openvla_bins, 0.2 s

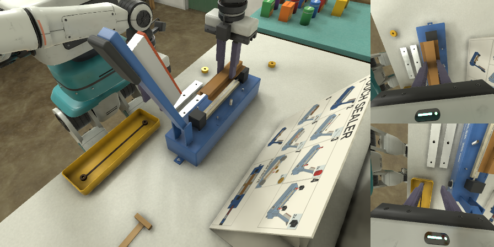R -92 -66 701, 7 66 75, 79 42 -45, 58. L 124 -157 704, 6 65 75, 79 43 -44, 29. Camera 1385, -6 -66 -75

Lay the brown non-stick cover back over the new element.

128 128 128 128 128 128 115 126 149 131 128 128 128 53
